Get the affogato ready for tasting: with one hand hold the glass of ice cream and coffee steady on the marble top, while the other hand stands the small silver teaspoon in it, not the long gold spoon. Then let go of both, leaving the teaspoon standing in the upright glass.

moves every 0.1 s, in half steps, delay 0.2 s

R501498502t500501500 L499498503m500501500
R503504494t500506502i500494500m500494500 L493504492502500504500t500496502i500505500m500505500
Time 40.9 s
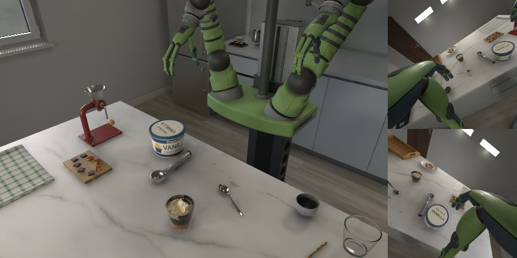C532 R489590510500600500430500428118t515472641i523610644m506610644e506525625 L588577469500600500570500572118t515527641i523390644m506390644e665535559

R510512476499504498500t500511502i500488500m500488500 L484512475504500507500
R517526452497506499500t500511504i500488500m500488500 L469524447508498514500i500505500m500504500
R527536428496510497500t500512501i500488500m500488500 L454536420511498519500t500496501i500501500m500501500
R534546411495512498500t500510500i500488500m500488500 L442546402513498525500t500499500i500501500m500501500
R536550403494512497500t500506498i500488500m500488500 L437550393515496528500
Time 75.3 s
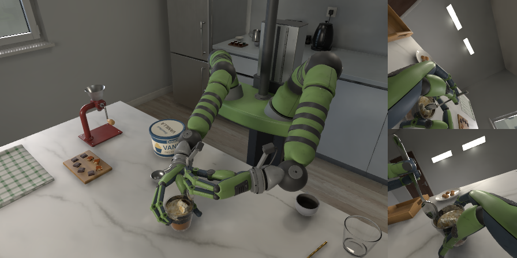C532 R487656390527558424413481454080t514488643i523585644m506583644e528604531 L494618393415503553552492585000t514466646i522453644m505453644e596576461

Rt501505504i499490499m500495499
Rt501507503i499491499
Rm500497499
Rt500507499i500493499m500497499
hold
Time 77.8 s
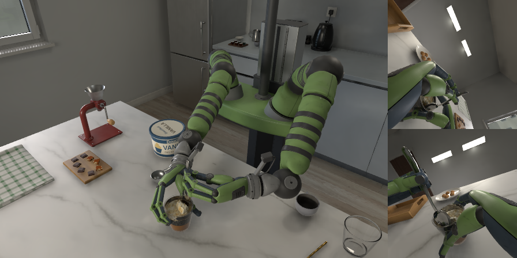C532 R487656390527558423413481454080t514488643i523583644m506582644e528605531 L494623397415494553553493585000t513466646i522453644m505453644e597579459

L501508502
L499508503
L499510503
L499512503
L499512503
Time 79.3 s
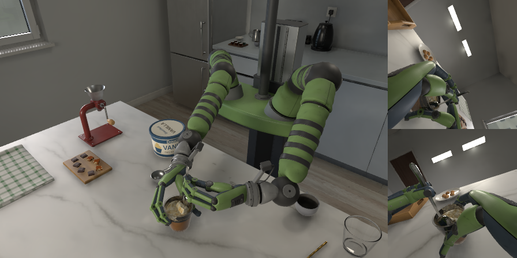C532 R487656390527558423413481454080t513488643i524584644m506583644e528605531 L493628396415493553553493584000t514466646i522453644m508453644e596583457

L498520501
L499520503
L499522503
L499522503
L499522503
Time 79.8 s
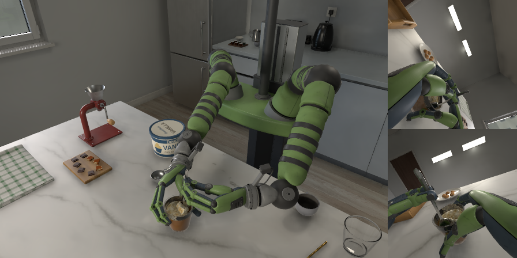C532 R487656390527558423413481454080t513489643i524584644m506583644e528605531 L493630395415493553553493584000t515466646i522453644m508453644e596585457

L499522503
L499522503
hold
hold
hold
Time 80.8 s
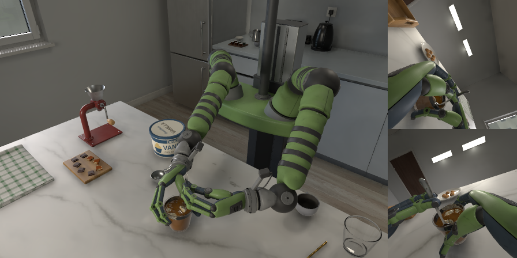C532 R487656390527558423413481454080t513489643i524584644m506583644e528605531 L493633395415493553553493584000t515465646i522453644m508453644e595587456

hold
hold
hold
hold
hold
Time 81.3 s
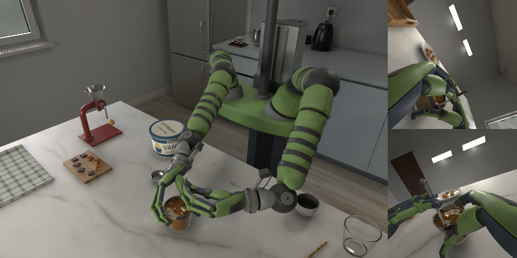C532 R487656390527558423413481454080t513489643i524584644m506583644e528605531 L493634395415493553553493584000t515466646i522453644m506453644e595587456

hold
hold
hold
hold
hold
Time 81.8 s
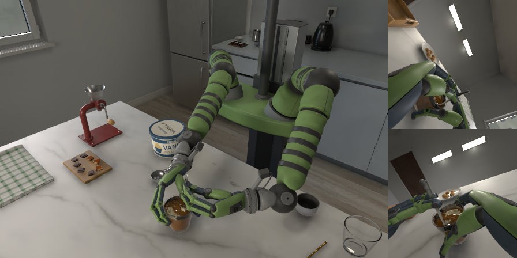C532 R487656390527558423413481454080t513489643i524584644m506583644e528605531 L493634395415493553553493584000t515466646i522453644m506453644e595587456

hold
hold
hold
hold
hold
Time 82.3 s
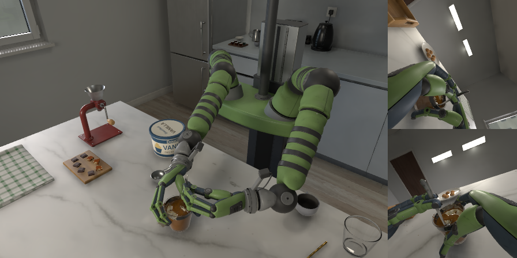C532 R487656390527558423413481454080t513489643i524584644m506583644e528605531 L493634395415493553553493585000t515466646i522453644m506453644e595587456

hold
hold
hold
hold
hold
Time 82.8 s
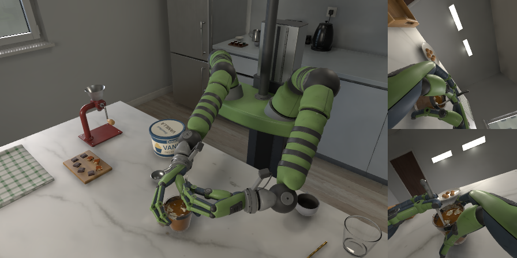C532 R487656390527558423413481454080t513489643i524584644m506583644e528605531 L493634395415493553553493585000t515466646i522453644m506453644e595587456

hold
hold
R501496506
hold
hold
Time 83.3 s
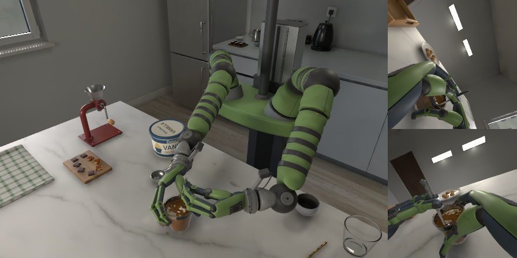C532 R487656390527558423413481454080t513489643i524584644m506583644e528605531 L493634395415493553553493585000t515466646i522453644m506453644e595587456

hold
hold
hold
hold
hold
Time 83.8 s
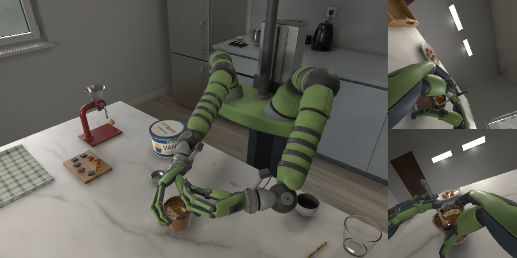C532 R487656390527558423413481454080t513489643i524584644m506583644e528605531 L493634395415493553553493585000t515466646i522453644m506453644e595587456

hold
hold
hold
hold
hold
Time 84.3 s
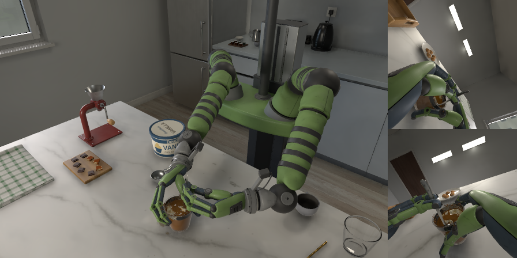C532 R487656390527558423413481454080t513489643i524584644m506583644e528605531 L493634395415493553553493585000t515466646i522453644m506453644e595587456

hold
hold
hold
hold
hold
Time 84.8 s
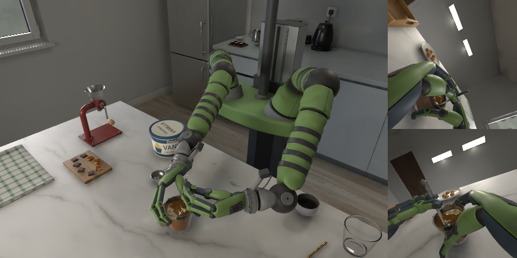C532 R487656390527558423413481454080t513489643i524584644m506583644e528605531 L493634395415493553553493585000t515466646i522453644m506453644e595587456

Lt501473496i498513494
hold
hold
hold
hold
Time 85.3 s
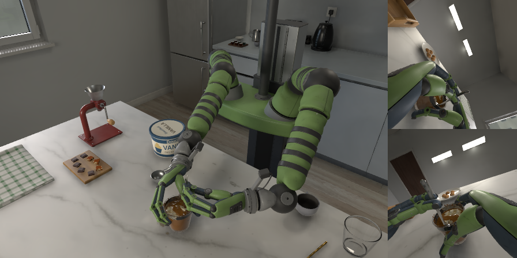C532 R487656390527558423413481454080t513489643i524584644m506583644e528605531 L493634395415493553553493585000t514466646i524453644m506453644e595587456

hold
L500498504
hold
hold
hold
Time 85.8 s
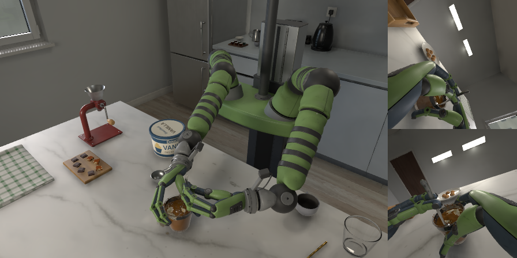C532 R487656390527558423413481454080t513489643i524584644m506583644e528605531 L493634395415494553553493585000t514466646i524453644m506453644e595587456

L500496504
hold
hold
hold
hold
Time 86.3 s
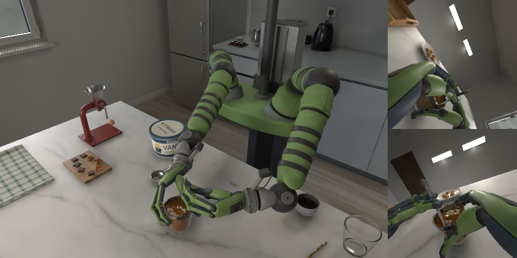C532 R487656390527558423413481454080t513489643i524584644m506583644e528605531 L493634395415494553553493585000t514466646i524453644m506453644e595586456

Lt501485499i498507497m499508496
Lt500499500i500501500m500501500
Lt500501500i500499500m500499500
Lt500501500i500498500m500498500
Lt500502500i500498499m500498499
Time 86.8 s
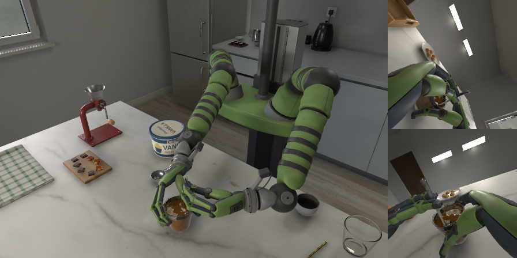C532 R487656390527558423413481454080t513489643i524584644m506583644e528605531 L493634395415494553553493584001t514468646i524452645m506452645e595586456

Lt500502500i500498499m500498499
Lt500508500i500492499m500492499
Lt500515501i499487500m500487500
Lt500513500i499488500m500488500
Lt500507500
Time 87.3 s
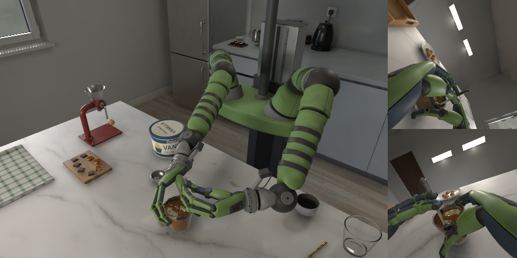C532 R487656390527558423413481454080t513489643i524584644m506583644e528605531 L493634395415494553553493584016t514475646i524443643m506443644e595586456

Li500498500m500498500
hold
hold
hold
hold
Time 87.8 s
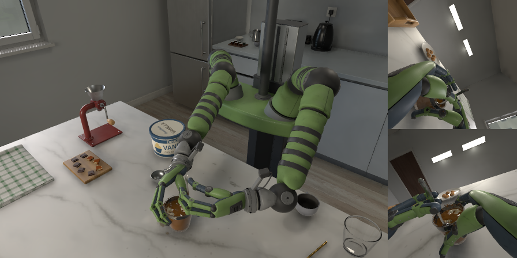C532 R487656390527558423413481454080t514488643i524584644m506583644e528604531 L493634395415494553553493584030t514481647i523436644m506437644e595586456

hold
hold
hold
hold
hold
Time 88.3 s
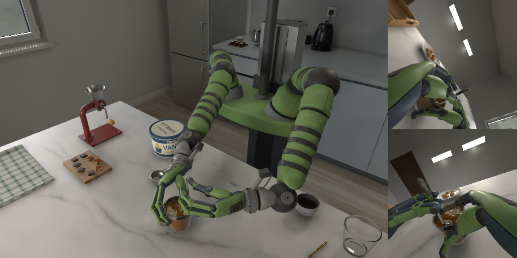C532 R487656390527558423413481454080t514488643i524584644m506583644e528604531 L493634395415494553553493584030t514481647i523436644m506437644e595586456

hold
hold
Rt501509503i499492499m500496499 L504500500t501504500i500497500m500497500
Rt501503503i499500500m500503500 L510500497t501509500i500491500m500491500
R499496507t501493501i500513501m500515501 L517498493t500514499i500486500m500486500
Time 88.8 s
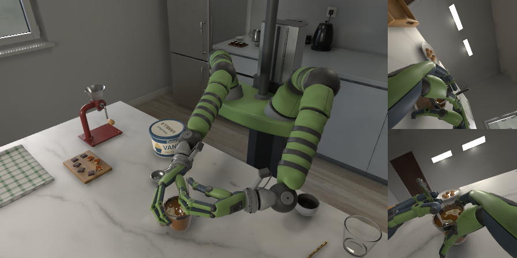C532 R487656390527558423413481454080t514489643i523584644m506583644e528604531 L493634395415494553553493584031t515482647i523436644m506436644e595587456

Rt502493501i500521500m500522500 L524492489t500516498i500484500m500484500
Rt501486497i500520499m500519499 L533488482
R500498509t500491497i500510499m500510499 L544480476i500495500
R499494514t500494498 L550462471
R495486523 L553442471
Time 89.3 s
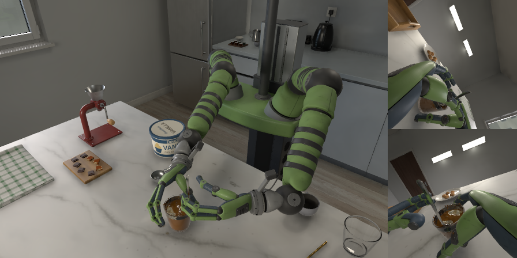C532 R487655390527558423413481454113t515478643i523606644m506605644e528604531 L498633392415494553553493585067t515500645i523418644m506418644e598587455

R490474535 L549424473
R486462549 L541414480
R478444564 L533406485
R476428577e543422524 L526404488
R474408578e531408531 L522410490
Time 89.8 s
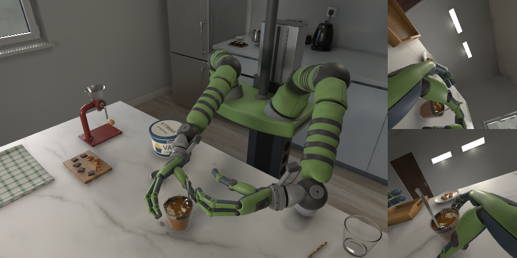C532 R485650397527558423413481454115t515476642i523606644m506606644e535597532 L507619386415494553553493585068t515500645i523418644m506417644e603581457

R476398572e516404537 L519422492
R479390562e498400542 L515436494
R482390551e485402544 L511450496
R486402542e481416540 L508466498
R489420534e480434534
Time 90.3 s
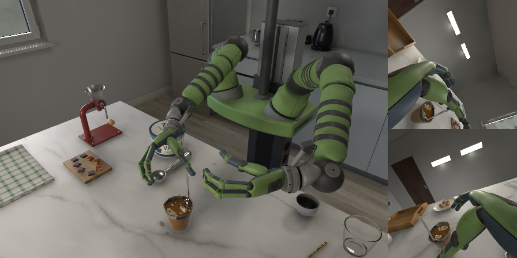C532 R480630410527558423413481454115t515476642i523606644m506606644e540577540 L511604384415494553553493584068t515500645i523418644m506417644e605575459

R494452522
hold
R500490504
hold
hold
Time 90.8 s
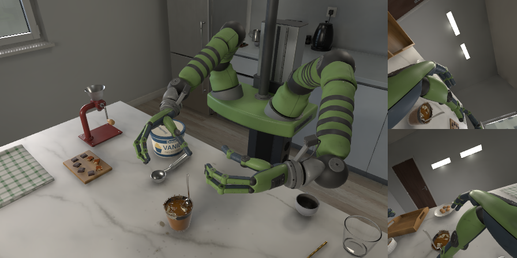C532 R479620414527558423413481454115t515476642i523606644m506606644e537568545 L512602383415494553553493584068t515500645i523418644m506417644e605575460

hold
hold
hold
hold
hold
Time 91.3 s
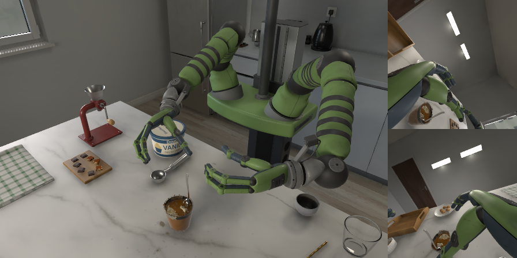C532 R479620414527558423413481454115t515476642i523606644m506606644e537568545 L512602383415494553553493584068t515500645i523418644m506417644e605575460

hold
hold
hold
hold
hold
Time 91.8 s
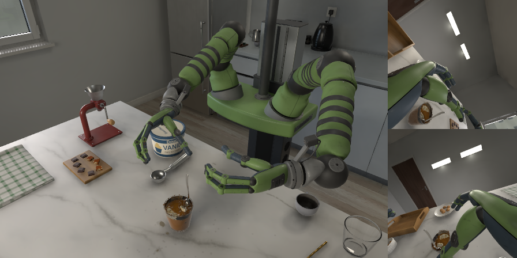C532 R479620414527558423413481454115t515476642i523606644m506606644e537568545 L512602383415494553553493584068t515500645i523418644m506417644e605575460

hold
hold
hold
hold
hold
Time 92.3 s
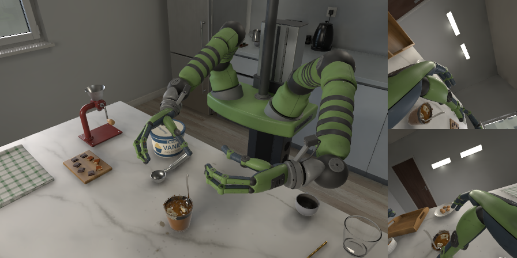C532 R479620414527558423413481454115t515476642i523606644m506606644e537568545 L512602383415494553553493584068t515500645i523418644m506417644e605575460

hold
hold
hold
hold
hold
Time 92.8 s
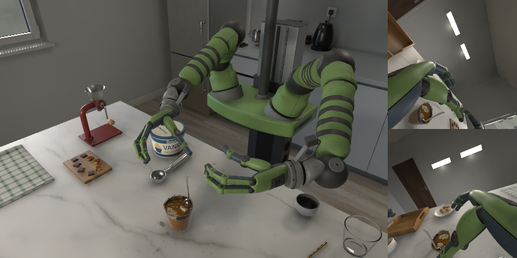C532 R479620414527558423413481454115t515476642i523606644m506606644e537568545 L512602383415494553553493584068t515500645i523418644m506417644e605575460

hold
hold
hold
hold
hold
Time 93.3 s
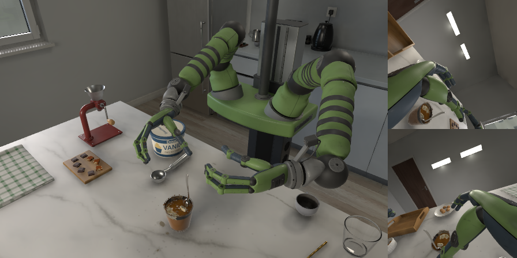C532 R479620414527558423413481454115t515476642i523606644m506606644e537568545 L512602383415494553553493584068t515500645i523418644m506417644e605575460

hold
hold
hold
hold
hold
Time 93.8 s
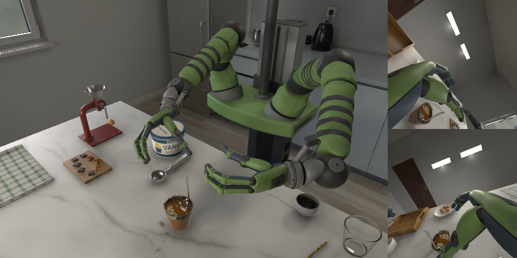C532 R479620414527558423413481454115t515476642i523606644m506606644e537568545 L512602383415494553553493584068t515500645i523418644m506417644e605575460

hold
hold
hold
hold
hold
